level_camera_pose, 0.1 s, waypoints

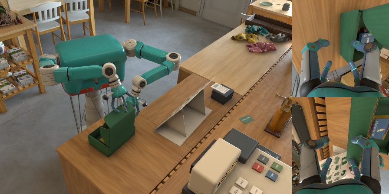R -56 896 1012, 40 86 -32, -5 37 93, 74, tips 0 -44 123, 43 0 123, 0 43 123, -44 0 123. L -52 1095 1175, -29 87 -40, 20 -36 -91, 72, tips 0 43 123, 43 0 123, 0 -43 123, -42 0 123. Base. Camera 1973, 3 63 78, 100 -5 0
R486724503540586468495537593074t500500500i500500500m500500500r500500500 L487774544471587460520464409072t500500500i500500500m500500500r500500500 B500500500

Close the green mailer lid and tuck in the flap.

R474731512535590473493531595074 L487774544471587460520464409071 B500500499
